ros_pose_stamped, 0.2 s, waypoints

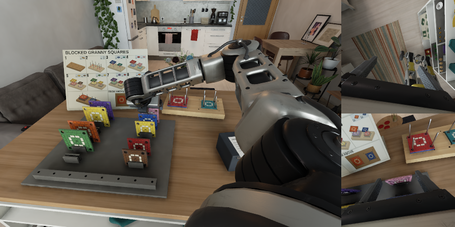R 504 -475 97, 37 -60 -71, -85 -52 0, 90. L 290 330 241, 0 0 -100, 0 -100 0, 110. Base. Head -53 34. Camera 93 -71 448, 49 -66 -56, -80 -60 0
right_pose: {position: {x: 0.5042, y: -0.4750, z: 0.0970}, orientation: {x: 0.806, y: -0.452, z: 0.334, w: 0.186}}
right_gripper: {position: 0.0900}
left_pose: {position: {x: 0.2900, y: 0.3298, z: 0.2407}, orientation: {x: -1.000, y: 0.000, z: -0.001, w: 0.000}}
left_gripper: {position: 0.1100}
base: {forward: 0.0000, left: 0.0000, turn_left: 0.000}
head: {pan: -0.932, tilt: 0.596}

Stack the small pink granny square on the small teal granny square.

right_pose: {position: {x: 0.5048, y: -0.4747, z: 0.0677}, orientation: {x: 0.806, y: -0.452, z: 0.334, w: 0.186}}
left_pose: {position: {x: 0.2906, y: 0.3292, z: 0.2407}, orientation: {x: -1.000, y: 0.000, z: 0.000, w: 0.000}}
base: {forward: 0.0000, left: 0.0000, turn_left: 0.001}
head: {pan: -0.930, tilt: 0.595}
